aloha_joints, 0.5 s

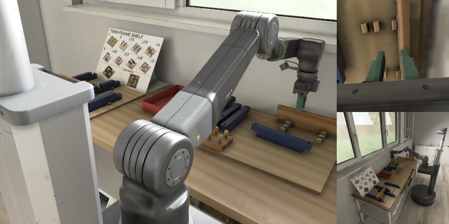R joints 0 73 26 0 76 -91, 827 -62 118, 9 1 -100, 100 2 9, 26. Torso joints 475. Base. Camera -293 -329 609, 69 57 -44, 63 -77 0
[-0.004, 1.277, 0.449, 0.008, 1.328, -1.593, 0.23, 0.475, 0.000, 0.000, 0.000]

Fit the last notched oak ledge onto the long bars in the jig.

[-0.005, 1.277, 0.449, 0.006, 1.328, -1.592, 0.23, 0.475, 0.000, -0.036, 0.001]
